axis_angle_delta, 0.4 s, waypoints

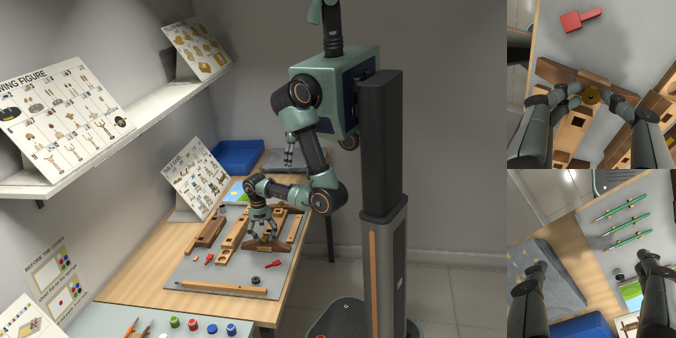R 433 -238 162, 0 0 -100, 0 100 0, 126, tips 0 -75 146, 12 74 147, -12 74 147. L 259 259 65, 0 0 -100, 75 66 0, 29, tips 0 23 145, 12 -23 147, -12 -22 147. Base. Camera -673 1231 992, 63 -66 -42, -76 -63 -15

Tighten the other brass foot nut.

right position: 0.0 0.0 0.0; rotation: 0.09 -1.00 0.01 0.1
left position: 0.0 0.0 0.0; rotation: 0.00 0.00 1.00 51.9; gripper: 2.9; thumb: 0.0 0.0 0.0; index: 0.0 0.0 0.0; middle: 0.0 0.0 0.0
base: 0.0 -0.1 0.0
